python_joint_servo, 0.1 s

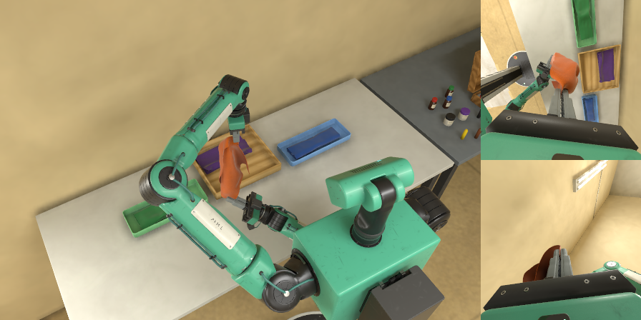R joints 4 -9 -33 93 -48 26 -130, 535 168 232, 52 69 50, -80 60 0, 2. L joints 131 28 -110 92 126 -90 128, 566 116 504, 0 0 -100, 94 -34 0, 3. Torso joints 755. Base. Camera -326 536 1566, 58 -28 -77, -46 -89 -2
right.servo_j([0.077, -0.153, -0.581, 1.629, -0.835, 0.457, -2.270])
right.gripper.move(0.002)
left.servo_j([2.289, 0.482, -1.925, 1.598, 2.191, -1.574, 2.231])
left.gripper.move(0.003)
torso.move(0.755)
base.move(0.000, 0.000, 0.000)

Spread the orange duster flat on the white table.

right.gripper.move(0.000)
left.servo_j([2.289, 0.482, -1.925, 1.598, 2.191, -1.574, 2.232])
left.gripper.move(0.001)
